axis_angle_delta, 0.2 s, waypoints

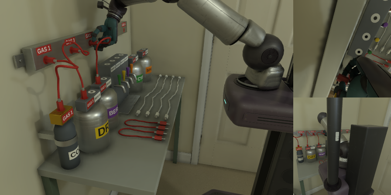R 679 -49 338, 34 88 -32, -1 -34 -94, 1, tips 16 36 105, 18 60 108, 6 45 62, -10 43 56, -22 42 51. Base. Camera 239 761 508, 23 -88 -41, -97 -26 0

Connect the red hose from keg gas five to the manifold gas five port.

position: 0.9 0.1 0.5; rotation: -0.17 -0.94 0.30 0.7; gripper: 0.0; thumb: 0.6 2.5 -1.8; index: 0.7 -2.8 -2.1; middle: 0.0 0.0 0.0; ring: 0.0 0.0 0.0; little: 0.1 0.0 0.0
base: 0.0 0.0 0.0
